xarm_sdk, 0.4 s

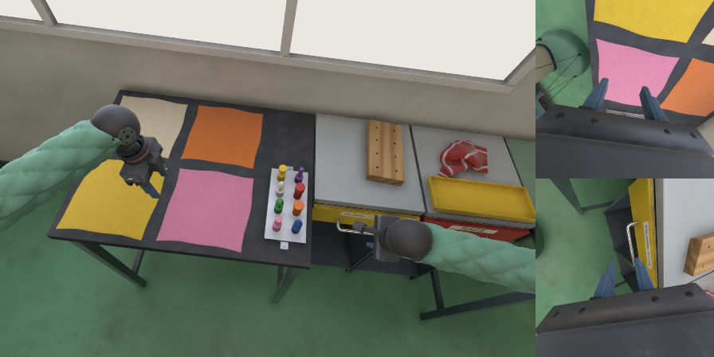R 675 -168 927, 35 0 -94, 94 0 35, 32. L 722 419 1024, -4 -19 -98, 100 -8 -3, 56. Base. Camera 362 159 1709, 51 -2 -86, 8 -99 7
right.set_servo_cartesian([675.0, -168.2, 926.8, 159.3, 0.1, 89.9])
right.set_gripper_position(247)
left.set_servo_cartesian([721.7, 419.0, 1023.8, -178.5, 10.8, 86.0])
left.set_gripper_position(432)
base.move(0.0, 0.0, 0.0)

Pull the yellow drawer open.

right.set_servo_cartesian([702.6, -186.3, 867.0, 155.9, -0.2, 89.7])
left.set_servo_cartesian([734.9, 406.7, 1003.9, -179.1, 5.8, 87.6])
base.move(-0.2, 0.2, 0.0)
